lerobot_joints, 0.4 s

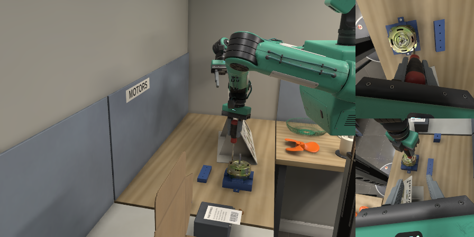R joints 84 86 -78 121 -52 72 -59, 434 -316 1213, 0 67 -74, 100 0 0, 50. L joints 106 -6 -115 103 -81 65 -22, 411 -123 1048, 5 6 -100, 81 -59 0, 29. Torso joints 771. Base. Camera 660 1187 1563, -1 -95 -32, -100 1 0
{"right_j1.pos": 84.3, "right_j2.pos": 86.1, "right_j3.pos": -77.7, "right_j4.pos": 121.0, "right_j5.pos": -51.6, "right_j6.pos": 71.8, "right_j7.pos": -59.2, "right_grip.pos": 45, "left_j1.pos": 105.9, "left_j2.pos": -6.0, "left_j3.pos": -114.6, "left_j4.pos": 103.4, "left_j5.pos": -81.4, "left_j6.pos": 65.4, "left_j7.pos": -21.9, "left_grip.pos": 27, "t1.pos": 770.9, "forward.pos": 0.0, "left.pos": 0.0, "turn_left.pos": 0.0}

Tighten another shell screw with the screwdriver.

{"right_j1.pos": 84.4, "right_j2.pos": 86.1, "right_j3.pos": -77.7, "right_j4.pos": 121.0, "right_j5.pos": -51.6, "right_j6.pos": 71.9, "right_j7.pos": -59.2, "right_grip.pos": 45, "left_j1.pos": 106.5, "left_j2.pos": -5.7, "left_j3.pos": -114.0, "left_j4.pos": 103.5, "left_j5.pos": -80.2, "left_j6.pos": 65.8, "left_j7.pos": -17.9, "left_grip.pos": 0, "t1.pos": 770.7, "forward.pos": 0.1, "left.pos": -0.1, "turn_left.pos": 0.0}
